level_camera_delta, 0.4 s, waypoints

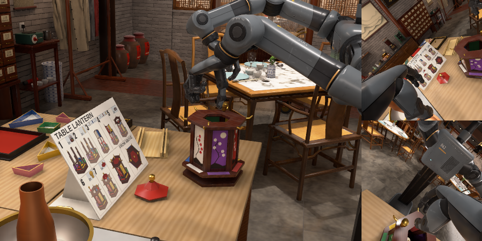R 178 342 1480, 1 100 0, 96 -1 -29, 24, tips 16 28 123, 26 70 125, 6 66 124, -14 43 56. L 79 308 1041, 0 100 0, 81 -1 -58, 61, tips 17 -8 124, 27 -85 125, 6 -86 125, -13 -40 66. Base. Camera 712, 1 33 94, 100 -3 0

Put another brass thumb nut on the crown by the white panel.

R499500501500500500516t500491500i500506500m500508501r500498509 L499500501500500500499t500500500i500500500m500500500r500500500 B500500500
